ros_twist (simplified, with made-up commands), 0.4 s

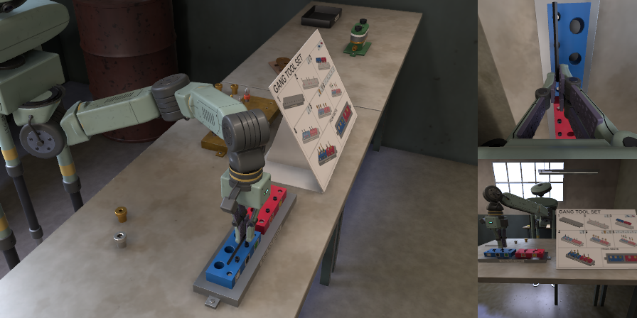R 831 -100 89, 0 0 -100, -100 4 0, 3. Base. Camera 1118 -765 767, -34 75 -56, 91 41 -1

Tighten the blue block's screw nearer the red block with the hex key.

twist: {linear: {x: -0.006, y: 0.001, z: -0.003}, angular: {x: -0.01, y: -0.02, z: -2.07}}
gripper: {position: 0.000}
cmd_vel: {linear: {x: 0.000, y: 0.000}, angular: {z: 0.000}}
